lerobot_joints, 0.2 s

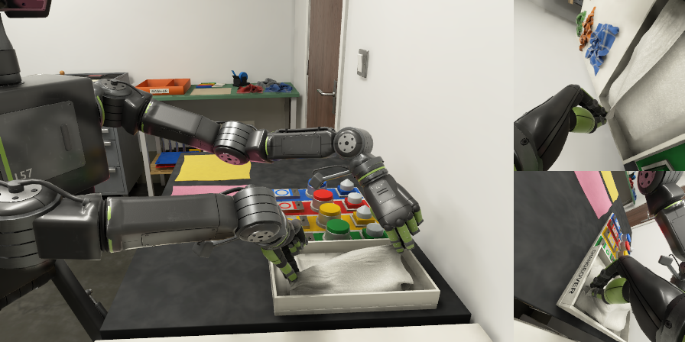R joints 83 -4 -91 43 -59 57 84, 567 149 54, 35 21 -91, -54 84 -1, 0, tips 14 38 126, 25 49 125, 7 52 127, -10 41 60, -21 41 54. L joints 68 25 -35 43 60 -59 -68, 737 301 80, 41 27 -87, -54 84 0, 0, tips 14 -42 125, 24 -49 125, 5 -47 126, -10 -43 56, -22 -42 51. Torso joints 395. Base. Camera 804 -361 494, -48 79 -38, 86 51 -2
{"right_j1.pos": 82.5, "right_j2.pos": -4.1, "right_j3.pos": -90.8, "right_j4.pos": 43.1, "right_j5.pos": -59.3, "right_j6.pos": 57.2, "right_j7.pos": 84.3, "right_grip.pos": 0, "right_thumb_x.pos": 14.1, "right_thumb_y.pos": 38.5, "right_thumb_z.pos": 125.8, "right_index_x.pos": 24.5, "right_index_y.pos": 49.5, "right_index_z.pos": 125.3, "right_middle_x.pos": 7.2, "right_middle_y.pos": 52.3, "right_middle_z.pos": 126.8, "right_ring_x.pos": -10.2, "right_ring_y.pos": 41.3, "right_ring_z.pos": 59.7, "right_little_x.pos": -21.2, "right_little_y.pos": 40.6, "right_little_z.pos": 54.2, "left_j1.pos": 67.6, "left_j2.pos": 24.8, "left_j3.pos": -34.8, "left_j4.pos": 42.9, "left_j5.pos": 59.9, "left_j6.pos": -58.8, "left_j7.pos": -68.1, "left_grip.pos": 0, "left_thumb_x.pos": 14.5, "left_thumb_y.pos": -41.9, "left_thumb_z.pos": 124.7, "left_index_x.pos": 24.0, "left_index_y.pos": -49.0, "left_index_z.pos": 125.3, "left_middle_x.pos": 5.4, "left_middle_y.pos": -47.4, "left_middle_z.pos": 125.6, "left_ring_x.pos": -9.9, "left_ring_y.pos": -42.6, "left_ring_z.pos": 55.8, "left_little_x.pos": -22.1, "left_little_y.pos": -42.0, "left_little_z.pos": 51.0, "t1.pos": 394.7, "forward.pos": 0.0, "left.pos": 0.0, "turn_left.pos": 0.0}

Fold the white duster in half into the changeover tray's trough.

{"right_j1.pos": 82.1, "right_j2.pos": -4.6, "right_j3.pos": -91.0, "right_j4.pos": 43.1, "right_j5.pos": -59.5, "right_j6.pos": 56.6, "right_j7.pos": 84.5, "right_grip.pos": 0, "right_thumb_x.pos": 14.9, "right_thumb_y.pos": 48.8, "right_thumb_z.pos": 122.7, "right_index_x.pos": 22.6, "right_index_y.pos": 44.3, "right_index_z.pos": 123.3, "right_middle_x.pos": 6.5, "right_middle_y.pos": 47.2, "right_middle_z.pos": 124.4, "right_ring_x.pos": -10.4, "right_ring_y.pos": 41.6, "right_ring_z.pos": 59.1, "right_little_x.pos": -20.8, "right_little_y.pos": 40.7, "right_little_z.pos": 54.3, "left_j1.pos": 67.2, "left_j2.pos": 25.1, "left_j3.pos": -35.0, "left_j4.pos": 42.0, "left_j5.pos": 60.0, "left_j6.pos": -59.6, "left_j7.pos": -69.0, "left_grip.pos": 0, "left_thumb_x.pos": 15.6, "left_thumb_y.pos": -53.8, "left_thumb_z.pos": 120.5, "left_index_x.pos": 22.4, "left_index_y.pos": -42.9, "left_index_z.pos": 122.6, "left_middle_x.pos": 5.2, "left_middle_y.pos": -41.5, "left_middle_z.pos": 122.3, "left_ring_x.pos": -10.0, "left_ring_y.pos": -42.7, "left_ring_z.pos": 55.7, "left_little_x.pos": -21.7, "left_little_y.pos": -42.0, "left_little_z.pos": 51.2, "t1.pos": 394.7, "forward.pos": -0.2, "left.pos": -0.1, "turn_left.pos": 0.0}
